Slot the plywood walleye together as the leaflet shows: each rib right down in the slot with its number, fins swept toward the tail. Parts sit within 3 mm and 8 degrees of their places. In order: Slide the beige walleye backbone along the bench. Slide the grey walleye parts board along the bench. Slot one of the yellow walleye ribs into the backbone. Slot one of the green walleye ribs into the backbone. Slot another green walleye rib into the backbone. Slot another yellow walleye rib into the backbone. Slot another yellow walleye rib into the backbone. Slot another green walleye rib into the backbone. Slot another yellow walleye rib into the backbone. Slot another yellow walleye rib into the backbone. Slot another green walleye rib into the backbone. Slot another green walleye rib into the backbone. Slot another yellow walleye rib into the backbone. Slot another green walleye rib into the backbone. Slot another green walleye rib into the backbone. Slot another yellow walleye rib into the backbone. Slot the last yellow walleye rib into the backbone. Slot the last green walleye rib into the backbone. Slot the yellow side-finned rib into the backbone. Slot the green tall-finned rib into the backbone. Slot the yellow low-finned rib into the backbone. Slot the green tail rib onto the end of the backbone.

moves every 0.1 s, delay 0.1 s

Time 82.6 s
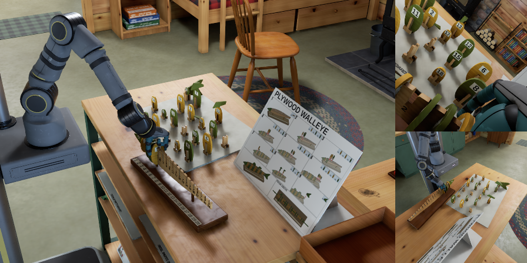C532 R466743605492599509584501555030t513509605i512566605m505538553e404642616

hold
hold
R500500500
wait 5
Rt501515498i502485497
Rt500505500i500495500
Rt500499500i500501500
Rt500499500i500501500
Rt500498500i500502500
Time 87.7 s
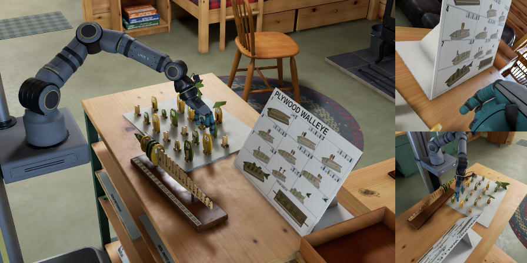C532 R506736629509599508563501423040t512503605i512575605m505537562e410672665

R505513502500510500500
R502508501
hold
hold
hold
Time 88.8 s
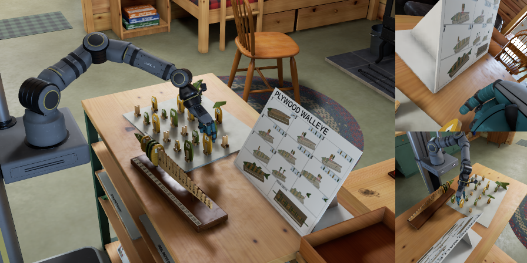C532 R507745629510599507556500417040t512503605i512575605m505537562e412680667

hold
hold
hold
Rt500501500i500498500
Rt500507500i500492500
Rt500504500i500497500
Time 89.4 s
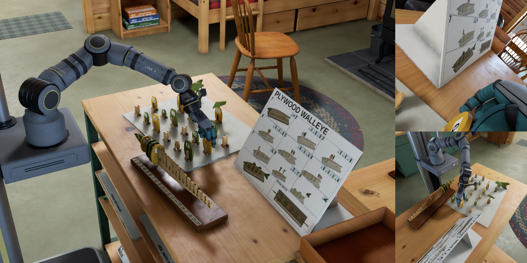C532 R507748629510599507556500417038t512504605i512573605m505537562e413681667

Rt501505500i501495500m500500499
Rt500499500m501500500
Ri500495500m500500501
Rt500498500i500495500m500500501
Rt500507500i500493500m500500499
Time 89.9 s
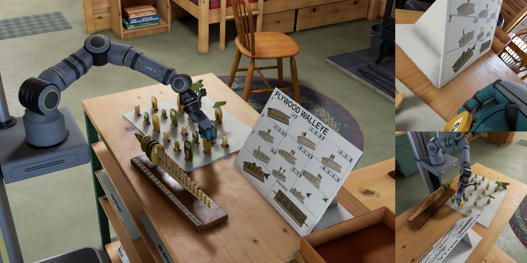C532 R507748629510599507556500417033t513506605i512567605m505537563e413681667

Rt501515499i501487498m500500497
Rt501521497i502482496
Rm500500497
Rt501521497i502480496m500500497
hold
Rm500500497
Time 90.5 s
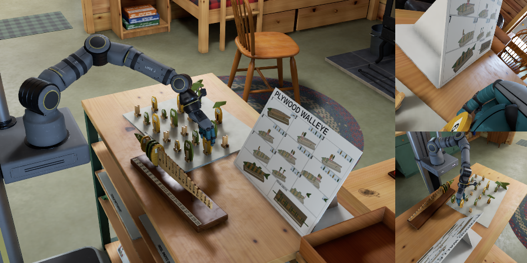C532 R507748629510599507556500417030t513509605i512566605m505537558e413681667

hold
hold
R500488500m500500498
R500474500500499500500
R500458500500497500500
R500450499500494500500m500501498
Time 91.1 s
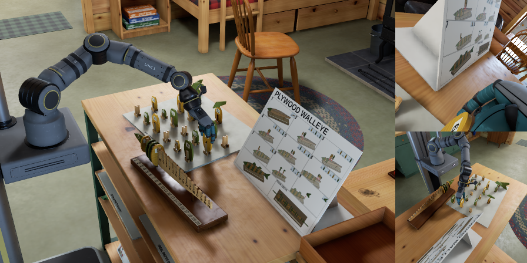C532 R507742629510599507556500417029t513509605i512566605m505537555e412678666

R498451497500488500500e489467491
R495456495501482500500e487462487
R491464491500477500500
R488470489500475500500
R484477486500474500500
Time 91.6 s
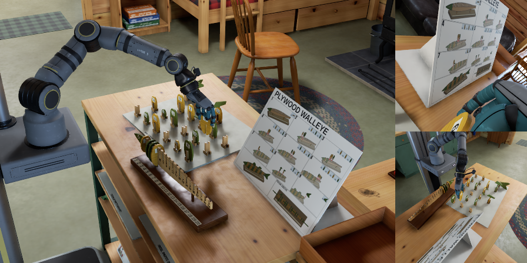C532 R505726628509599509574500433030t513509605i512566605m505538553e406663661

R481481485500475500500
R479487483500475501500
R478491482500475501500
R478494482500474501500
R478496482501474500500
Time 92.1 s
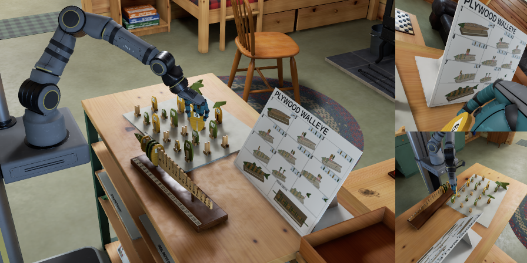C532 R497720621504599512592500462030t513509605i512566605m505538553e400646644

R478497483501474500500
R478498482500475500500
R478499482500475500500
R477499482500474500500
R477499482500474500500
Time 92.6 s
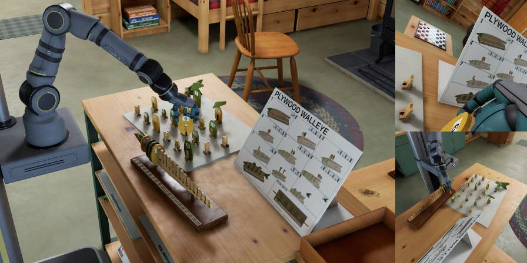C532 R488720614500599513600500495030t513509605i512566605m505538553e395638627

R477499483500474500500
R477500482500474500500
R477500482500474500500
R476500481500475500500
R476500481500476500500
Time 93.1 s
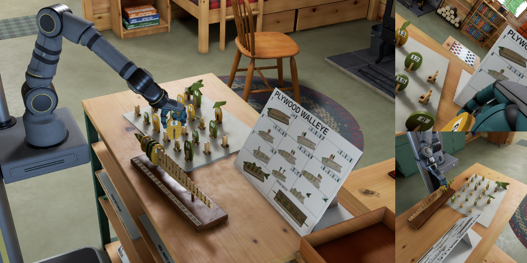C532 R478720607496599512595500530030t513509605i512566605m505538553e393637621

R477501482500478500500
R480502484500481500500
R483503487500485501500
R487504490500488501500
R492503494
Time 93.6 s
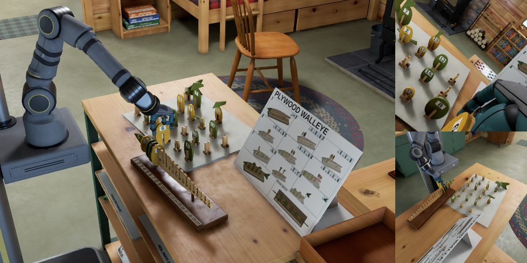C532 R470721601493599510585500553030t513509605i512566605m505538553e395638618

hold
hold
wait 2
R500501500
R500503500
R500506499
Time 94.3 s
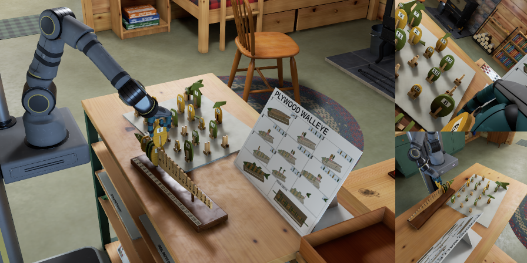C532 R469721600493599510583500556030t513509605i512566605m505538553e396638618

R501507500
R501507500501500499500
R501507500
R500507500
R500507500500500500500
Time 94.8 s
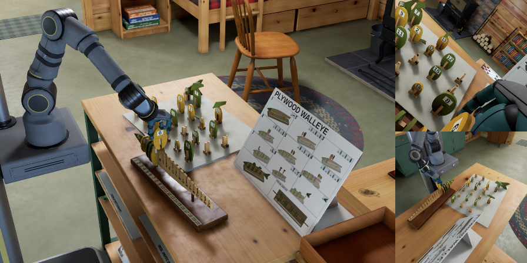C532 R469724600494599511583499556030t513509605i512566605m505538553e398639618

R500507500
R501507500
R501507500
R501507500
R500507500
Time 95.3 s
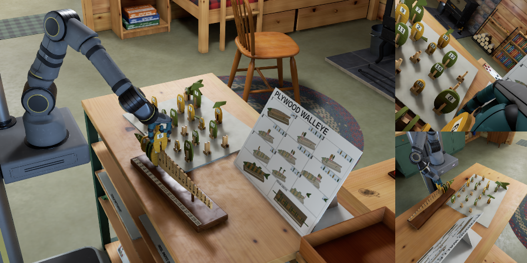C532 R469727600493599511583499556030t513509605i512566605m505538553e399640618

R500507500
R500507500
R501507500
R501507500
R501507500
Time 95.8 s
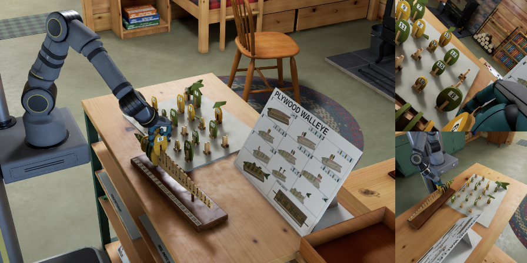C532 R469730600493599511583499556030t513509605i512566605m505538553e401641618

R500507500
R500507500
R500507500
R500507500
R500506500t500520497
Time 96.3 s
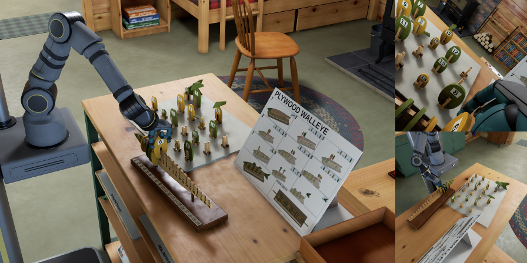C532 R469733600493599511583499556030t513509605i512566605m505538553e403641617

R500506500
R501505500
R501505500
R501505500e505503503
R500506500
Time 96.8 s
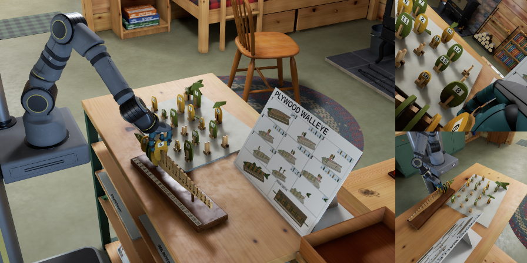C532 R469735600493599511583499556030t512509605i512566605m505538553e404642617

R500507500
R500507500
R501507500
R501507500
R501508500
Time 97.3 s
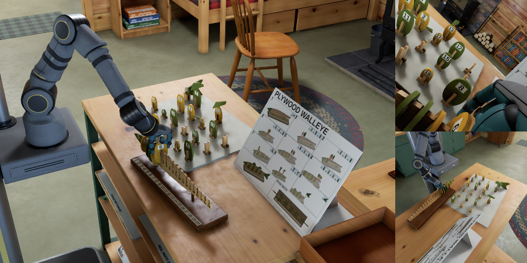C532 R469738600493599511583500556030t512509605i512566605m505538553e406643618

R501508500
R501508500
R500507500
R500507500
R500507500
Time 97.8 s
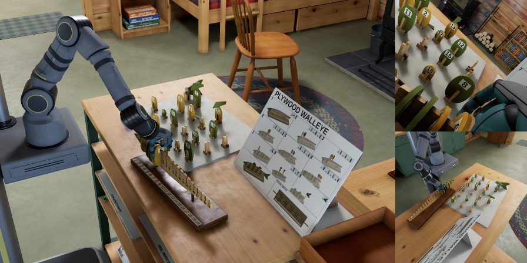C532 R469741600493599511583500556030t512509605i512566605m505538553e408644618

R501508500
R501508500
R501506500
R500504500
hold
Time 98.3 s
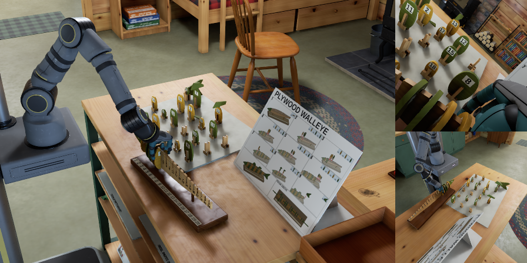C532 R469743600493599511583499556030t512509605i512566605m505538553e409646618

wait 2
Rt501510499i501490499
Rt499500500i500499500
Rt500499500i500501500
Rt500498500i500501500
Rt500498500i500502500
Rt500498500i500502500
Rt500494500i500509500m500499503
Rt501495500i501507500m500500505
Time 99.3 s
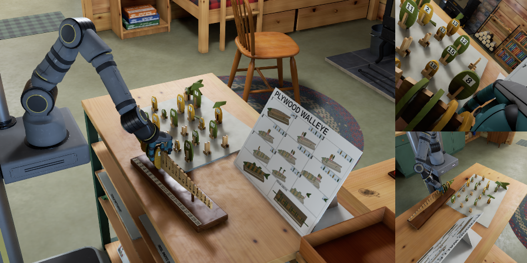C532 R469744600493599511583499556039t512503605i512573606m505537554e410646617

Rt501498500m500500505
Ri500501500m500500503
Rm500498505
R501501500m500499506
Rm500499506
Rm500500506
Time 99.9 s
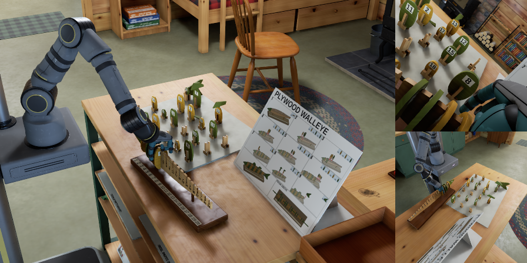C532 R469743600494599511583499556040t513502604i512576605m506535559e409645618

Rm499501506
Rm499501506
R501501500m499502506
R501489500m500503506
R501477501m500503504
R503468502500506501500t500505500i500496500m500501500
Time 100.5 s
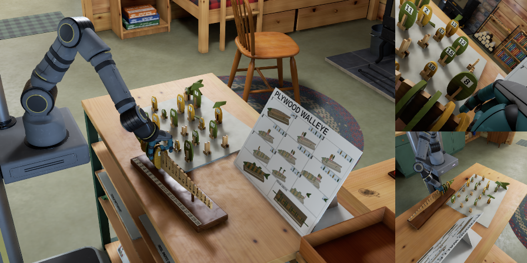C532 R469741600494599511583499556041t513503604i512576605m505537565e408644618

R504465504500512500500t501510500i501491500
R508473507500519500500t500499500i500501500
R511482510500523500500t500497500i500503500
R514490511500525501500
R515494512500526500500
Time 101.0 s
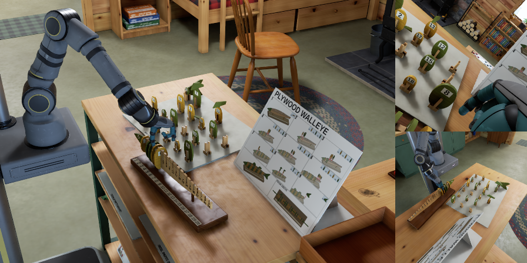C532 R473730603496599512595500532039t513504605i513575606m505537563e397639620

R516497513500526500500
R515499513500527500500
R515500513500527500500
R514500512500527500500
R514501512500527500500
